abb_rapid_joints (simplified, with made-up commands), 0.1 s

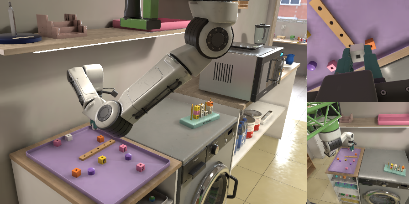R joints -57 45 69 91 -43 -105 -92, 804 68 113, 0 1 -100, 96 -28 0, 23. Torso joints 579. Base. Camera -82 704 624, 62 -70 -35, -74 -67 3
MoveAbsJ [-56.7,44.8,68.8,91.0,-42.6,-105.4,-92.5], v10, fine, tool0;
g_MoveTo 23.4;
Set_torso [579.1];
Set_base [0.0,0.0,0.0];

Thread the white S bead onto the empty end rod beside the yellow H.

MoveAbsJ [-54.7,46.7,74.7,96.0,-46.7,-104.9,-104.0], v300, fine, tool0;
g_MoveTo 14.4;
Set_base [0.0,0.1,0.0];
